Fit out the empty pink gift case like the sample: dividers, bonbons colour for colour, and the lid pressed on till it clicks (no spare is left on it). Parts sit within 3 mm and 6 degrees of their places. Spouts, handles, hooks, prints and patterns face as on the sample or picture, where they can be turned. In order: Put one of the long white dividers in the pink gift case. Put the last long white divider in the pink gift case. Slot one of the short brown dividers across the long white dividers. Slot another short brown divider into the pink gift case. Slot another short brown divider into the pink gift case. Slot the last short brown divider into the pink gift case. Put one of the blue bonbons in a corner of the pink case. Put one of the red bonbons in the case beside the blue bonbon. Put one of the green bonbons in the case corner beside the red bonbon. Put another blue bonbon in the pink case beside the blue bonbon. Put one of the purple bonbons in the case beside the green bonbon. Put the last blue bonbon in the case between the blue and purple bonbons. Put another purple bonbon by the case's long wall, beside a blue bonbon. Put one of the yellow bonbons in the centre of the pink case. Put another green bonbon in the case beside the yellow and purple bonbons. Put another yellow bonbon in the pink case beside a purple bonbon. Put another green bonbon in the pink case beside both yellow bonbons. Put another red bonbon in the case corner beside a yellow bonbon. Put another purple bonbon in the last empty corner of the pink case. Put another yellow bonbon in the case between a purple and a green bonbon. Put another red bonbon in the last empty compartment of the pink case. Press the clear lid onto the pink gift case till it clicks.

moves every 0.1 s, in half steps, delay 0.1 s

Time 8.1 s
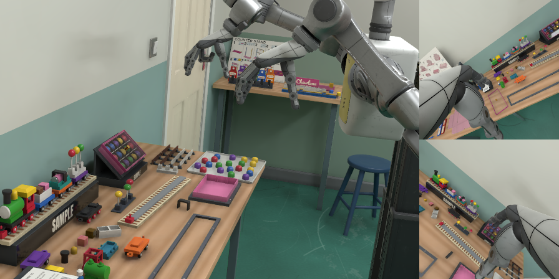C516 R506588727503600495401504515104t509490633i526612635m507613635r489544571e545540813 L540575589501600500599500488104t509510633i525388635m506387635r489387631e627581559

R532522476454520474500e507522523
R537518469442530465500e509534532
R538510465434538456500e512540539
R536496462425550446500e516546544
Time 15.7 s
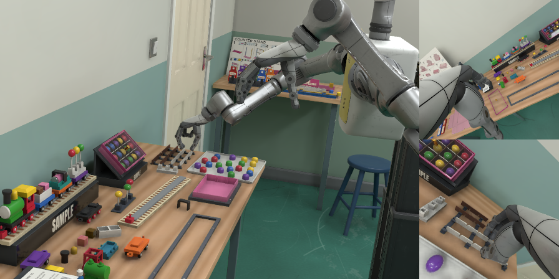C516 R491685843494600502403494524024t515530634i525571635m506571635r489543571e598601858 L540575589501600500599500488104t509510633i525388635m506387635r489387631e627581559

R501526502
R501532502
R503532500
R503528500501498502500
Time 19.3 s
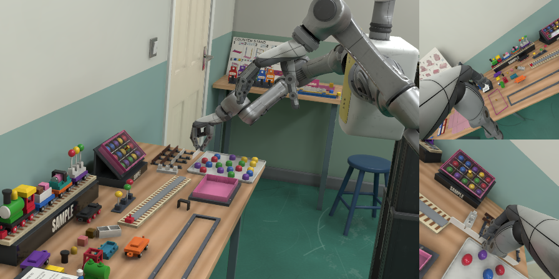C516 R506676808493600502403493523000t517543634i525556635m508555635r489547560e600604858 L540575589501600500599499488104t509510633i525388635m506387635r489387631e627581559

R542500404499500498500t501515494e482540476
R540500405t501515494e478542471
R540500405t501515494e476546465
R540500405t501515494e475550461
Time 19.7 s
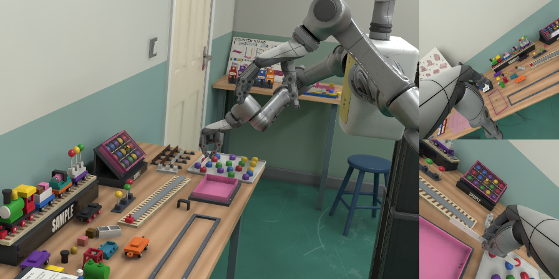C516 R516676787494600502403493523000t517543634i525556635m508555635r489547560e596613852 L540575589501600500599499488104t509510633i525388635m506387635r489387631e627581559

R540500405t501515494e471552456
R540502408t501515495e470552449
R537508414t501515495e473552447
R528526437t501515494e485544455
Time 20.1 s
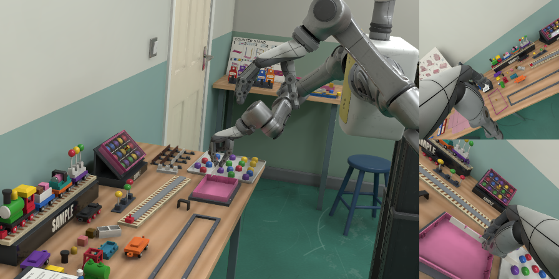C516 R524677767494600502403493523000t517543634i525556635m508555635r489547560e591625841 L540575589501600500599499488104t509510633i525388635m506387635r489387631e627581559

R519544463t501515494e498536467
R510546484t501515494e506524482
R506538498t501515494
R501520502t501515494
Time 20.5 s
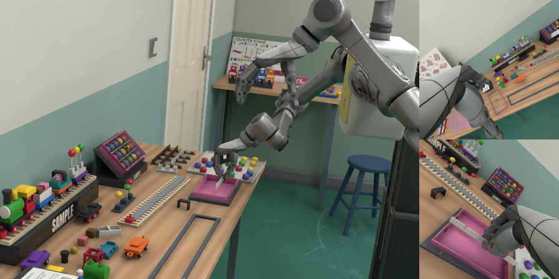C516 R527686762494600502403494523000t517543634i525556635m508555635r489547560e591631836 L540575589501600500599499488104t509510633i525388635m506387635r489387631e627581559

Rt501515494
Rt500515494
Rt500515495
R503500503t500515495
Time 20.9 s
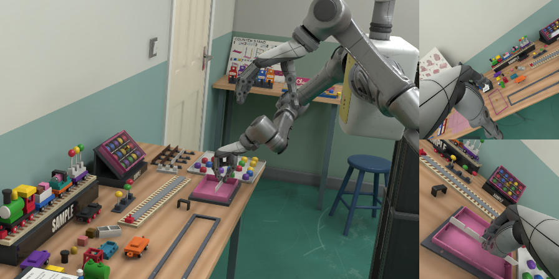C516 R526687762494600502403494523000t517543634i525556635m508555635r489547560e592631836 L540575589501600500599500488104t509510633i525388635m506387635r489387631e627581559

R502502506501496502500t500515494
R501504507504492502500t500515494
R502506506t500515494
R503508503t500515494
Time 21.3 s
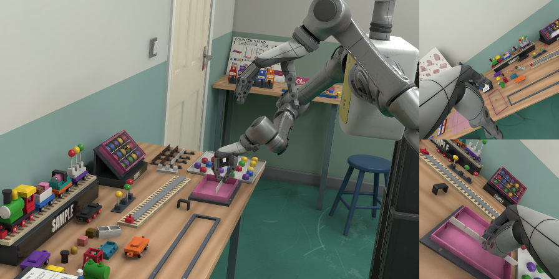C516 R526688763493600504402493519000t517543634i525556635m508555635r489547560e592630837 L540575589501600500599500488104t509510633i525388635m506387635r489387631e627581559

R502506499t500515494
R502502496t500515494
R502502499t500515494
R501506502496500501500t500515494
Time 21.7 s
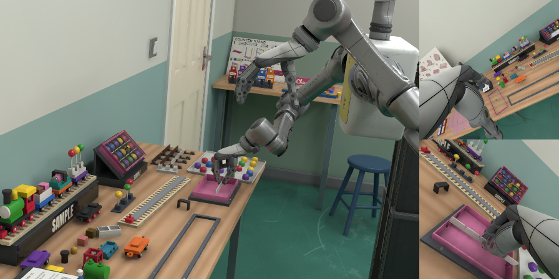C516 R526689762493600504402493519000t517543634i525556635m508555635r489547560e592631836 L540575589501600500599499488104t509510633i525388635m506387635r489387631e627581559

R503508503t500515494
R503510503t500515494
R503510503t500515494
R503510503t500515494m499493497
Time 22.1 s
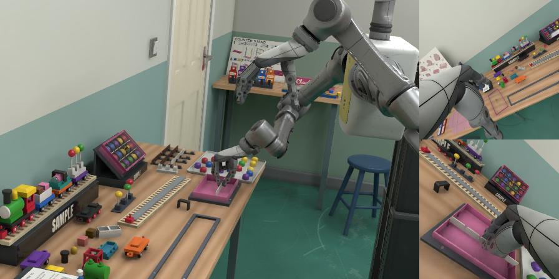C516 R526691762493600502402493519000t517543633i525556635m508555635r489547560e593632836 L540575589501600500599500488104t509510633i525388635m506387635r489387631e627581559

R501510502t500515494
R501510502t500515494
R501510502t500515495
R501508502t500515494
